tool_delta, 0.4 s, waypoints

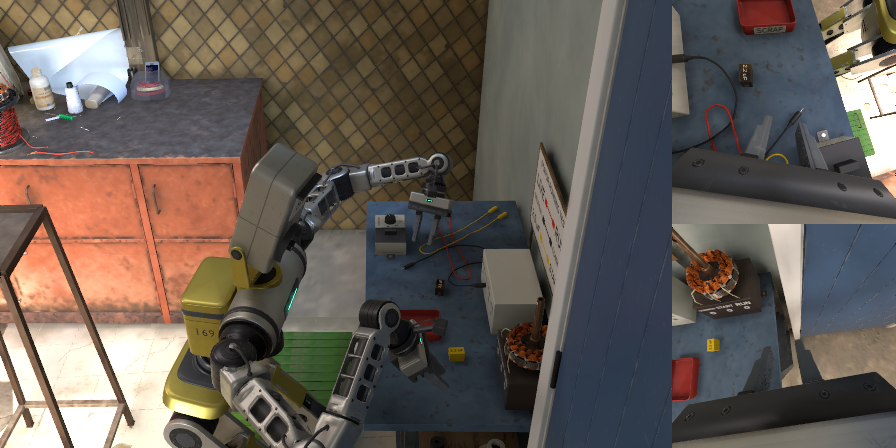R 167 1120 1057, 57 82 3, 4 0 -100, 31. L 193 1226 1664, -24 84 -49, -90 0 44, 34. Base. Camera 2090, -2 57 82, 100 4 0

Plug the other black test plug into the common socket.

R500501500500502500500 L487518523493500511500 B500500500
